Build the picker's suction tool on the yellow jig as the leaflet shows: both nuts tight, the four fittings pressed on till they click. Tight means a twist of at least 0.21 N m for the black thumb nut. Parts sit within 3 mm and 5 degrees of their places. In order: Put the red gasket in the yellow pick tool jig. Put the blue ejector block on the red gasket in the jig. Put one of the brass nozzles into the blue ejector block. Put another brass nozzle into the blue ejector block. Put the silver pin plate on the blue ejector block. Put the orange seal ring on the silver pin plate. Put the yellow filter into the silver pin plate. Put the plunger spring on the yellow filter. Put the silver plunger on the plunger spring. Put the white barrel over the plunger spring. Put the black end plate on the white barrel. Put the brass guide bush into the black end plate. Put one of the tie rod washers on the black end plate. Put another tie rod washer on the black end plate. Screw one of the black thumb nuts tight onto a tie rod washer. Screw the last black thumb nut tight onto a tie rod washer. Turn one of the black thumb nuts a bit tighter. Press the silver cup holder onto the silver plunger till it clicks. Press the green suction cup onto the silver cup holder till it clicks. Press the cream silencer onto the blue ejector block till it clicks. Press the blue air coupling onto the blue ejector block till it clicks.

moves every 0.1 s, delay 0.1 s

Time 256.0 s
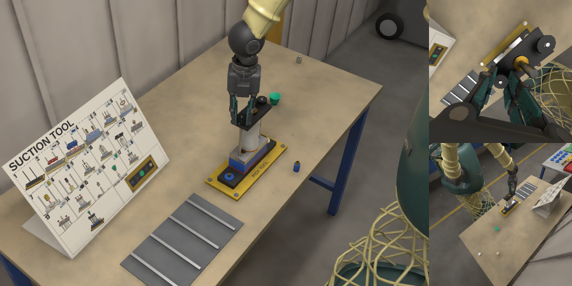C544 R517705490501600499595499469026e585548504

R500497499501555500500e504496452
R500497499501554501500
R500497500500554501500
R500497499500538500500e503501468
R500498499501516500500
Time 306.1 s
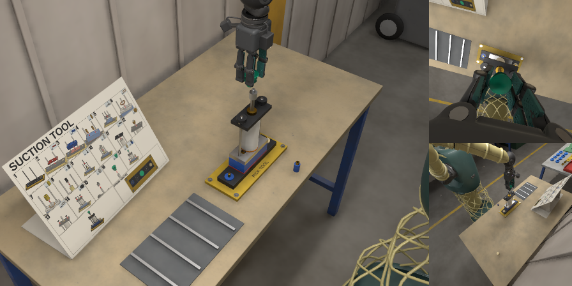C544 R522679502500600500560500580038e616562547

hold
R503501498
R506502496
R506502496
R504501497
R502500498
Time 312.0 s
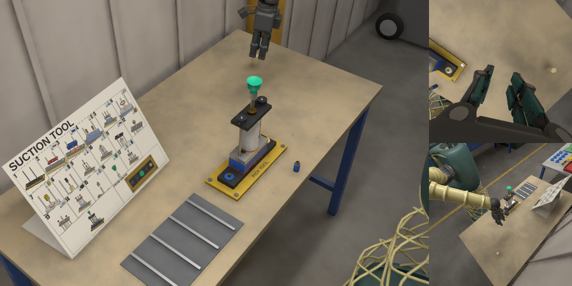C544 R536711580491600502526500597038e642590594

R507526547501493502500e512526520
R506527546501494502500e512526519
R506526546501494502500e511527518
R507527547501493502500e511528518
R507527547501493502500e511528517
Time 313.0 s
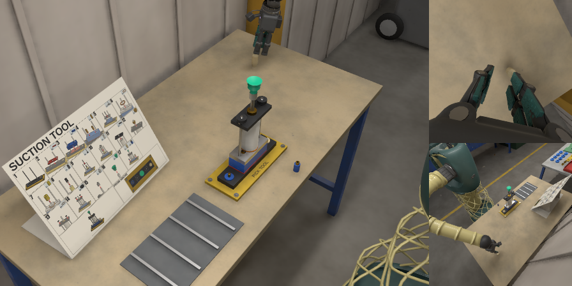C544 R543741630485599499501501600038e652621611

R501517511e498512503
R499507503
R500501499501500501500
hold
hold
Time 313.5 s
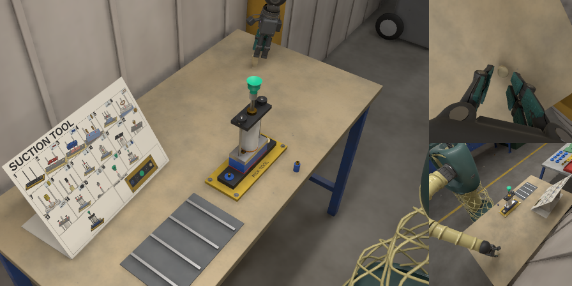C544 R543746633484599500500500600038e652624612

hold
hold
R499499499
hold
hold
R500499499
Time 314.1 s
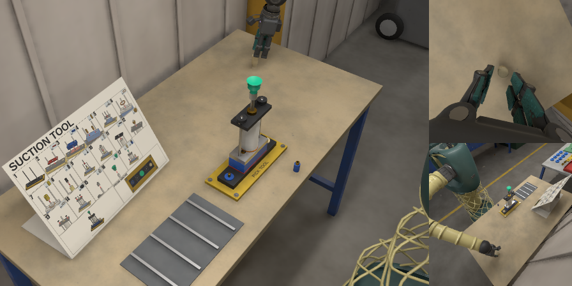C544 R543746633484599500500500600038e652624612

hold
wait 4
R498505500
R497511501
R497517501
R499519501
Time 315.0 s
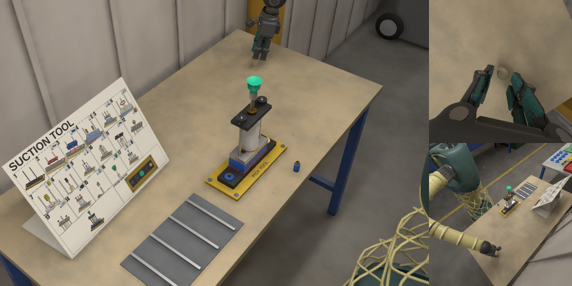C544 R542750633484599500500500600038e649626612

R500515500
R500510499
R500504499
hold
hold
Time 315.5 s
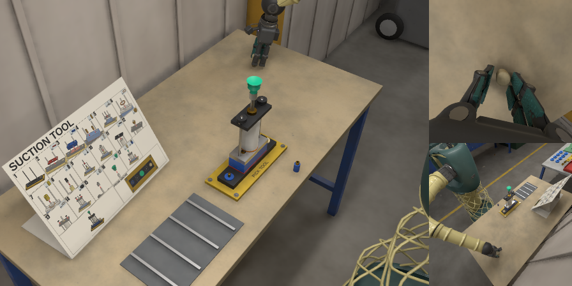C544 R542755633484599500500500600038e647629612

hold
R500500499500500500462
hold
hold
hold
hold
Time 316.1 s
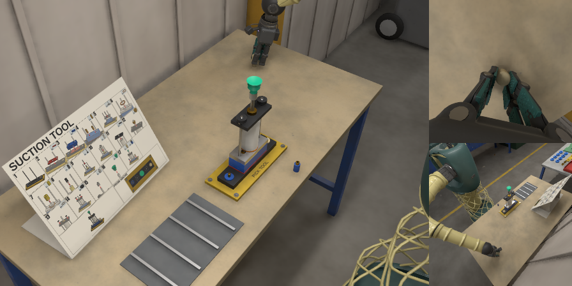C544 R542756633484599500500500600022e647629612

hold
R500488495500499500500e504495500
R500479488500497500500e509490500
R500480470500493500500e508488499
R501487454500489499500
R500492446500488499500
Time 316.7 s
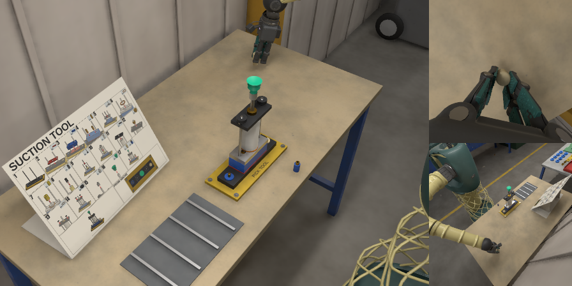C544 R542748622484599499490500599022e650623611

R500493444500487500500e497486495
R500493444500487500500e496489495
R500493445499487500500e492490494
R500494444499487499500e489490493
R500494444499487499500e489489493
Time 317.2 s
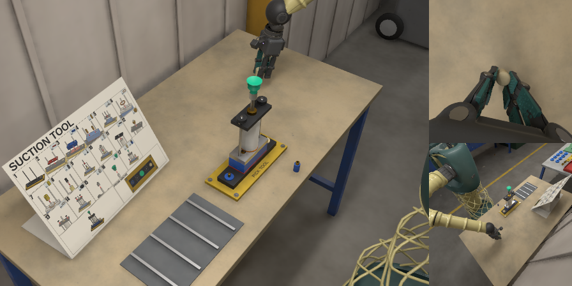C544 R542745592485599495466500594022e646616608

R500493444499486500500e487490492
R500493445500486500500e485490491
R500494445500487500500e482489489
R500494445499487500500e480490488
R500494444499487500500e480491488
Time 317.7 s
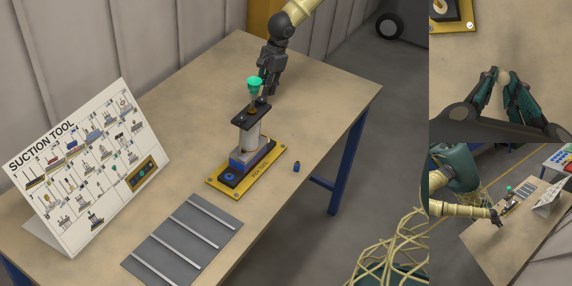C544 R542741561487599492443499582022e637609602

R500494444500487500500e477492486
R500494445500487499500e476492485
R500494446499487499500e475492484
R500497448499488500500e474494483
R500501453499489500500e474497484
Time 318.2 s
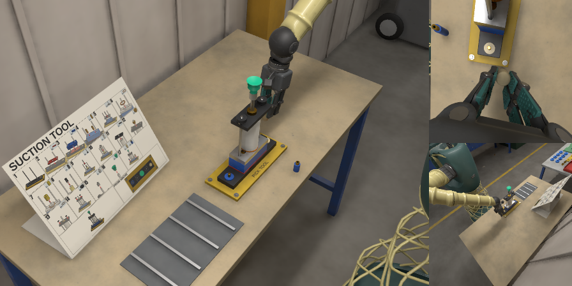C544 R542739532490599489425500566022e623604593

R499506468500493500500e479502488
R498509483500496500500e485504493
R499507493
hold
hold
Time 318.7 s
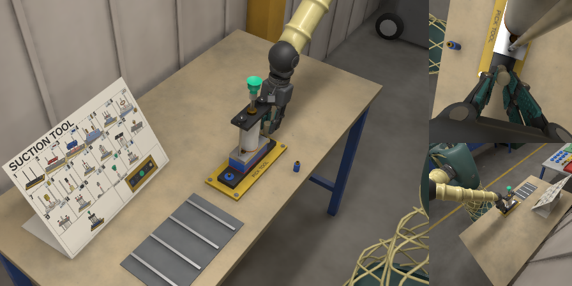C544 R542742522491599488420500561022e615605589

hold
hold
hold
R500500501
hold
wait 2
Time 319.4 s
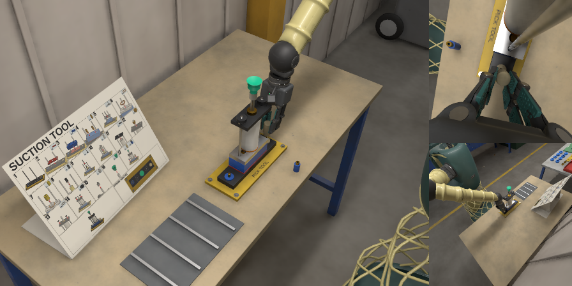C544 R542742523491599488420500561022e616605589

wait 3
R500501499
R499503498
R499504497499500500500
R500504498
R500504499
R500505499
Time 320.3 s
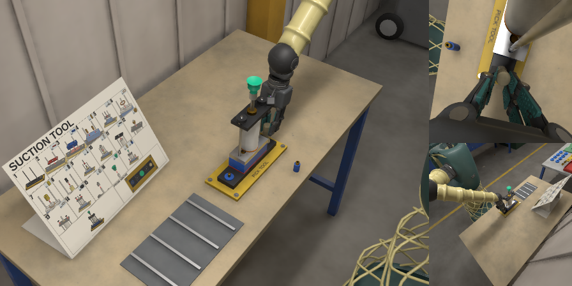C544 R542744522491599487420500561022e614606589

R500504499
hold
hold
hold
R500502500
R500504500
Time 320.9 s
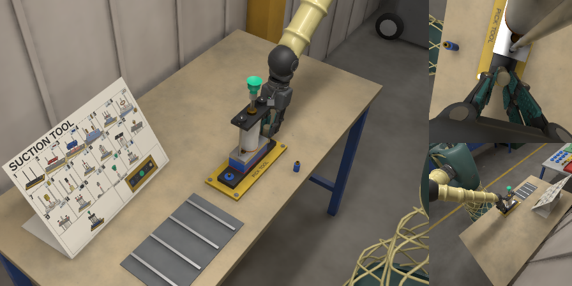C544 R542745522491599487420500561022e613607588

R500505500
R500505500
R500504500
R500504500
R500505500
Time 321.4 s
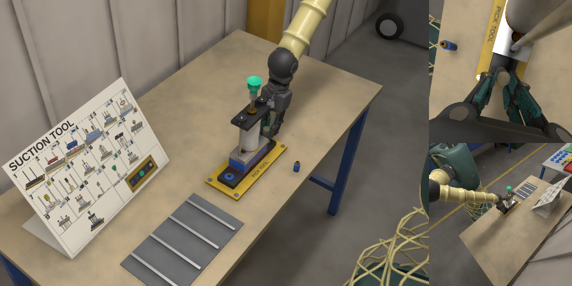C544 R542747522490599487420500560022e612608588

hold
hold
R500503500
R500501500
R500499500
R500498500
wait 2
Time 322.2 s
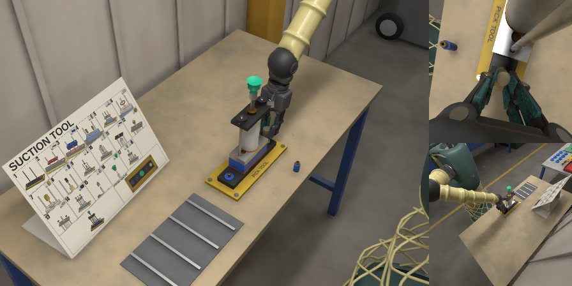C544 R542747522491599487420500560022e612607588

hold
R500500500
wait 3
R500500500500500500514
R500500500500500500512
hold
hold
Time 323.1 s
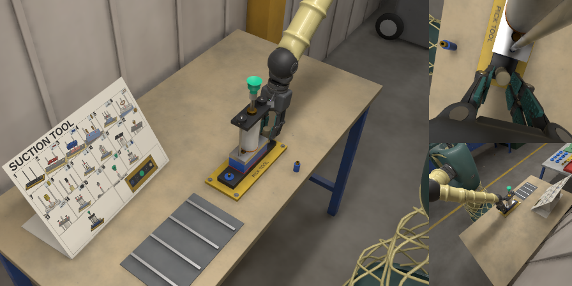C544 R541747522490599487420500560035e612607588

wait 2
R502487502
R506474503500502500500
R513466496500508500500e521476500
R519469487500516500500e517471493
R520486479500521500500e502472483
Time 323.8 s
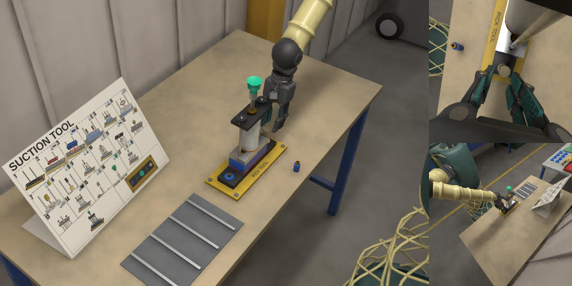C544 R546736521489599488426500567035e620597587

R520503474500523500500e485476474
R519511471500523500500e476481470
R519512471500523500500e475488471
R520512471500524500500e479505487
R520514471499524500500e483528508
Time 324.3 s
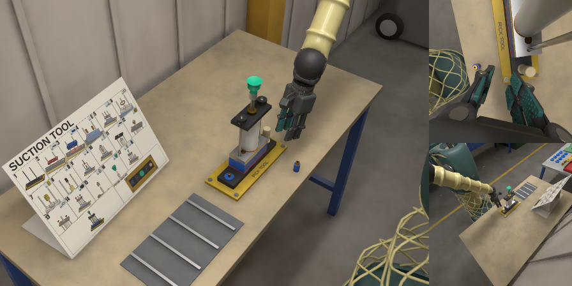C544 R557738507485599494461499592035e610591574

R521518471499525500500e479538510
R519520473500523500500e474534501
R512518480500516500500
R506514489500508500500
R503508497
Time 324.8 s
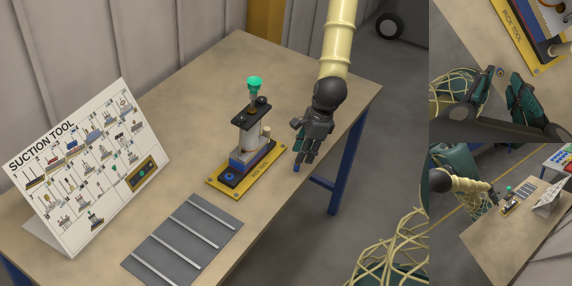C544 R565747493483599500498500600035e598606576

hold
hold
hold
hold
hold
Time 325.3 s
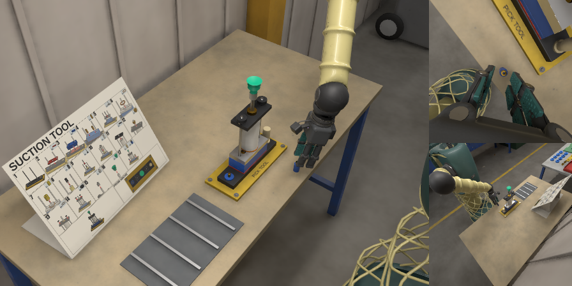C544 R566748493483599500499500600035e598607576

hold
hold
R499505502
R498512504
R498518503
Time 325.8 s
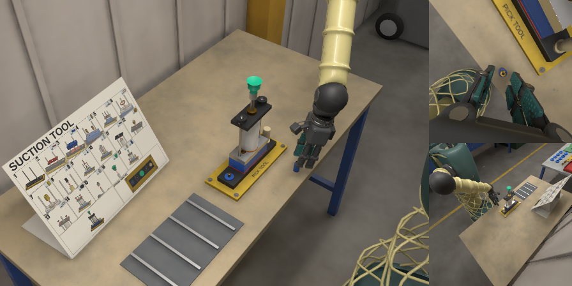C544 R565751494483599500499500600035e597609576

R499519500
R501516499
R500511500
R500506500
hold
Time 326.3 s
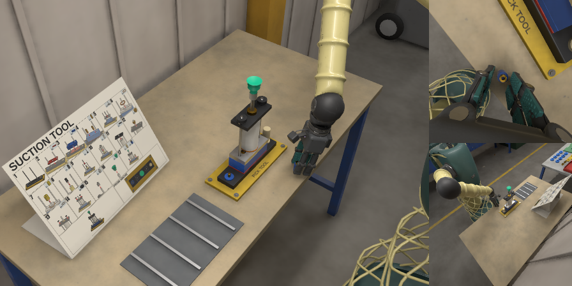C544 R565758494483599500499500600035e594615576

hold
R500499500500500501466
hold
R501500500500500500500
hold
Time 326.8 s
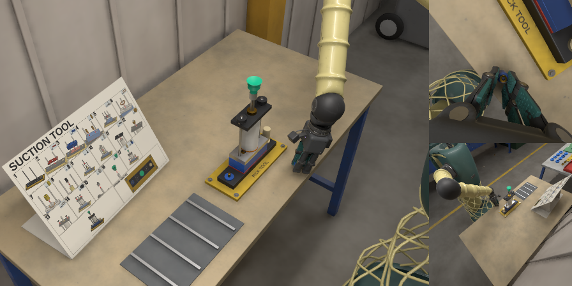C544 R565758494482598500499500600018e594616577

R500500499
hold
hold
R500488500
R500474500
R500457499
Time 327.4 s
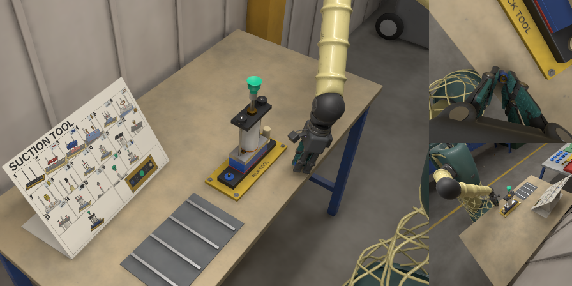C544 R565755494482598500499500600018e597610576

R500444499e530452497
R499436499500501500500e538449498
R497435498500503499500e539453497
R488438494500510499500e530459491
R477443489500518500500e518466484
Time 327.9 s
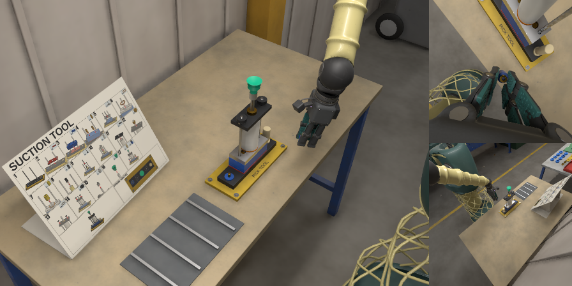C544 R564723494482598501503500600018e615585574

R467455485500525500500e500473474
R461466482500531499500e486479467
R458477481500533499500e477485462
R458485481500533500500e475489461
R459489481500533501500e474493461
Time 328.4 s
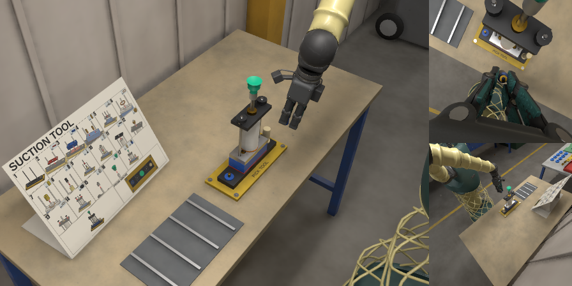C544 R545704485487599509553499585018e608574556

R459490482500532501500e475495461
R459492482500532501500e475497461
R459493482500533501500e475500461
R460496482500533501500e475504462
R461500483500532501500e475507464
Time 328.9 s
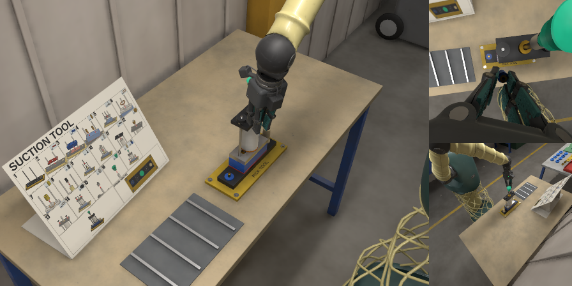C544 R523699476495599516593499537018e594574535

R462508485500532501500e473512465
R465519488500531501500e472517467
R475537495500525501500e472523475
R487553502500518501500e474528484
R499562509500509501500e477529492
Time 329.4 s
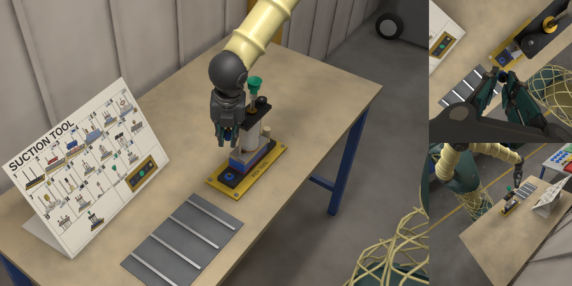C544 R505711470504598517599499483018e578585520

R507562512e481527498
R509555512e485524500
R509547510e487521499
R507534507e491515499
R504520504e494510499
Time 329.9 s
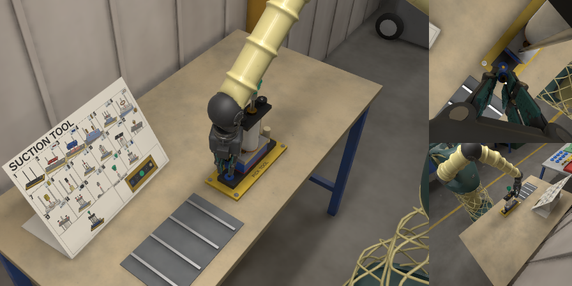C544 R508741475504599517598499478018e570598519

R502508502
R501502501
hold
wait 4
R500501500
R501504501
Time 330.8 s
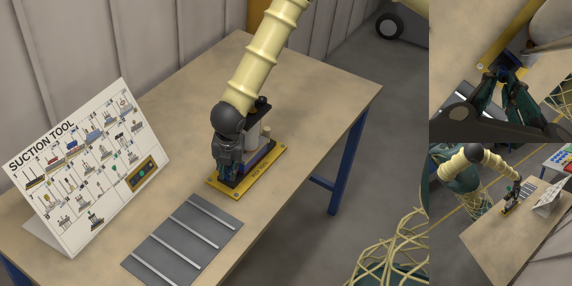C544 R509744476504599516598500479018e569599519

R501505501
R501505501
R501505501
R501505500
R500504500
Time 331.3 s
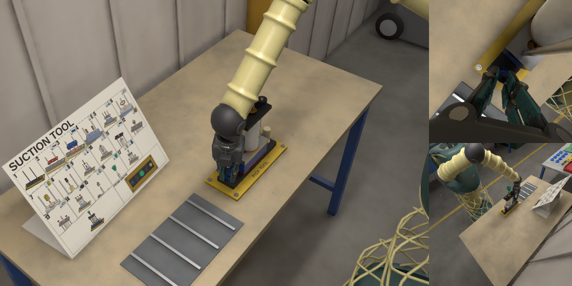C544 R509747476504599516598499479018e568601519

hold
hold
hold
R500503499
R500505499
R500507499
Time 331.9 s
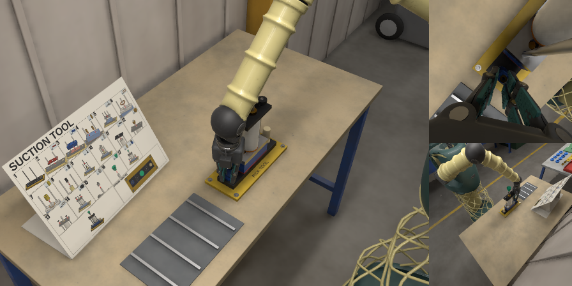C544 R509748476504598517598500479018e568601518

R500506499
R500506499
R501507499
hold
R500505499
